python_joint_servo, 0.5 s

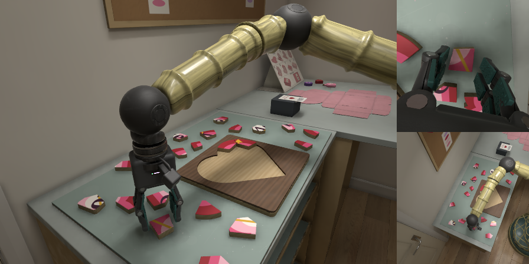R joints 112 2 70 85 114 74 -64, 700 242 54, 0 -1 -100, 64 77 0, 55. Torso joints 522. Camera 409 546 417, 47 -78 -40, -86 -50 -4
arm.servo_j([1.953, 0.029, 1.226, 1.492, 1.990, 1.298, -1.110])
arm.gripper.move(0.055)
torso.move(0.522)

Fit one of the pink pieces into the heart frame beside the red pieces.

arm.servo_j([1.943, 0.028, 1.219, 1.495, 1.981, 1.287, -1.107])
